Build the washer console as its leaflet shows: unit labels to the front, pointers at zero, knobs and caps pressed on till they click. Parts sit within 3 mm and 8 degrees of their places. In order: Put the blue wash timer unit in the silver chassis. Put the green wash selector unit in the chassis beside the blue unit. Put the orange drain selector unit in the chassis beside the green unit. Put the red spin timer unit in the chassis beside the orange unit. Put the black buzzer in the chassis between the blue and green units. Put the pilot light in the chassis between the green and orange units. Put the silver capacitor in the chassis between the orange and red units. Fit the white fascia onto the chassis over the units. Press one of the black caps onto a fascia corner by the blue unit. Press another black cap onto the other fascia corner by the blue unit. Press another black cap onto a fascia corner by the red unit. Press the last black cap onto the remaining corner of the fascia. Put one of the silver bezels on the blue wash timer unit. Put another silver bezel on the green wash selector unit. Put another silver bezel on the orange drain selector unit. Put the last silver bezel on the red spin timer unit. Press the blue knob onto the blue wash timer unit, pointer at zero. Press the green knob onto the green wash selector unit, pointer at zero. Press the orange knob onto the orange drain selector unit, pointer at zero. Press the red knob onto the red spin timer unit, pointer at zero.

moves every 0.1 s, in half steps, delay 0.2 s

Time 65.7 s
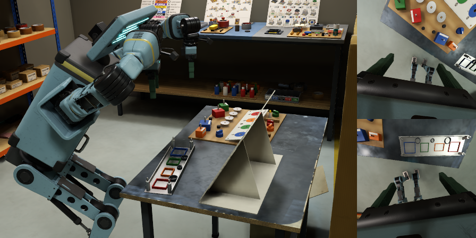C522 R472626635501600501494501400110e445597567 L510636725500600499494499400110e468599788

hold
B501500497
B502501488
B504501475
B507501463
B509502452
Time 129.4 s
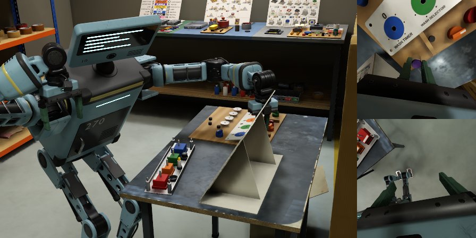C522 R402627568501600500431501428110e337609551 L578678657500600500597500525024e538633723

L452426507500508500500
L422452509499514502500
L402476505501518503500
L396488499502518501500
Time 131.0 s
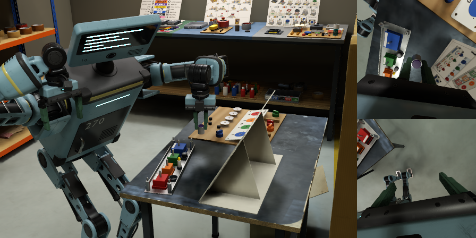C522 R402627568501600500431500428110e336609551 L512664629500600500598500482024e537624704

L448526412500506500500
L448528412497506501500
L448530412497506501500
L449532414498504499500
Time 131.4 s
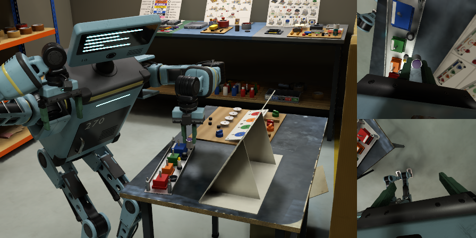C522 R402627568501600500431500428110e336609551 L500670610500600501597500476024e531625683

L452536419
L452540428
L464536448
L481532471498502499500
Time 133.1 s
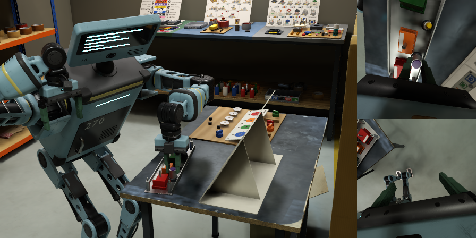C522 R402627568501600500431501428110e336609551 L485685587499600493596499473024e518633661

L500510500
L500510500e500498500
L500510500
L500510500
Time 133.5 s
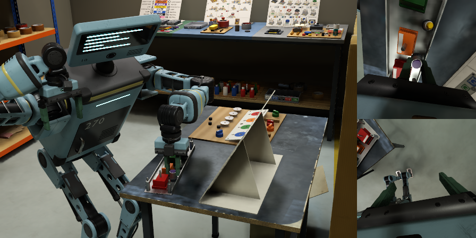C522 R402627568501600500431501428110e336609551 L485687587499600493596499473024e518635661

L500500500
hold
hold
hold
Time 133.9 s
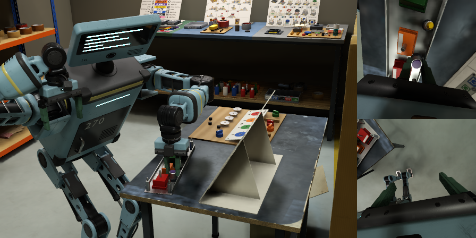C522 R402627568501600500431501428110e336609551 L485687587499600494596499473024e517634661

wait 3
L500498500
L502494501
L502490501
L500488500
L500494500
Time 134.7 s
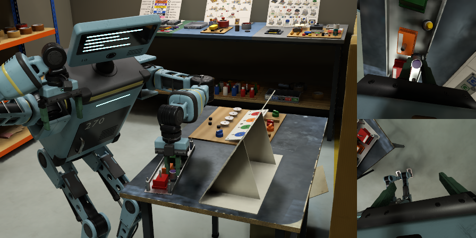C522 R402627568501600500431501428110e336609551 L485687587499600493596499473024e518634661

L500502500
L500508500
L500510500
L500508500
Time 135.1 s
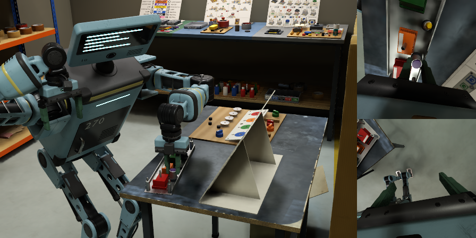C522 R402627568501600500431501428110e336609551 L485686587499600493596499473024e518633661

L500508500498500499500
L500508500
L500508500
hold
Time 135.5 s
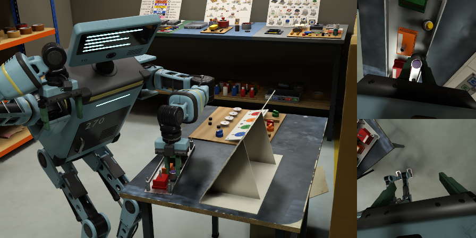C522 R402626568501600500431501428110e336609551 L485687587499600493596499473024e518634661

L500500500
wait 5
L500498500
L502494501
L502490501499500502500
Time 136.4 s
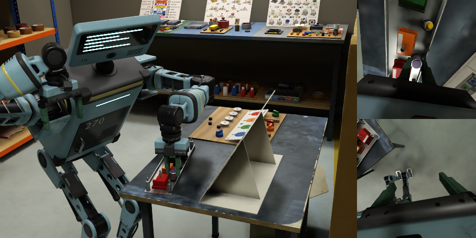C522 R402627568501600500431501428110e336609551 L485687587499600493596499473024e518634661

L500490500
L500494500
L500500500
L500506500
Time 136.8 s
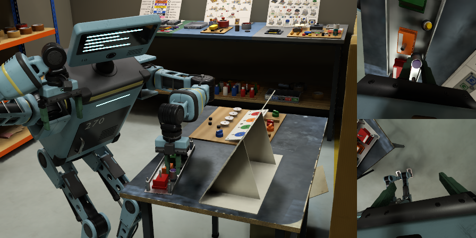C522 R402627568501600500431501428110e336609551 L486686587498600492596500473024e518633661

L500508500
L500508500
L500508500
L500508500
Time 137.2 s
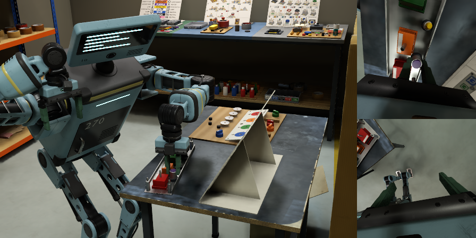C522 R402627568501600500431501428110e336609551 L486687587498600492596500473024e518634661

L500508500
hold
L500500500
hold
hold
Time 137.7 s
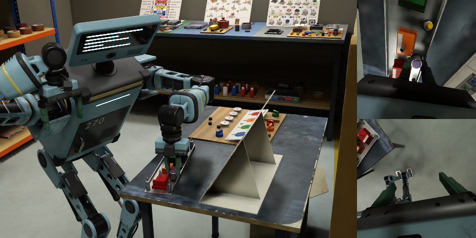C522 R402626568501600500431501428110e336609551 L486687587498600492596499473024e518634661

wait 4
L499496502
L499492502
L499490502
L500490500
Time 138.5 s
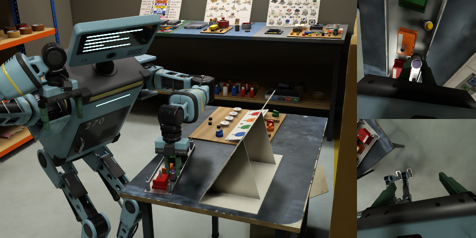C522 R402627568501600500431501428110e336609551 L485687587498600492596500473024e518634661

L500496500
L500504500
L500508500
L500508500
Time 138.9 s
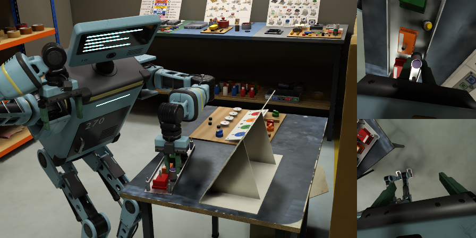C522 R402627568501600500431501428110e336609551 L485686587498600492596500473024e518633661

L500508500
L500508500
L499508502
L499508502
